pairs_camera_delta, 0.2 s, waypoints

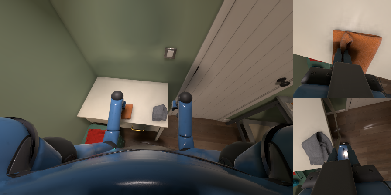R 232 95 782, 2 41 91, 99 10 -6, 34. L -224 105 835, -14 51 85, 98 16 7, 10. Base. Head 1 58. Camera 1649, 0 -53 -85

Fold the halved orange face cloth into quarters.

R: position x=+0 y=+0 z=+0 | L: position x=+0 y=+0 z=+0 rotation rx=-0.1 ry=+0.0 rz=+0.0 grip=+30 | base forward=+0 left=+0 turn_left=+0.0
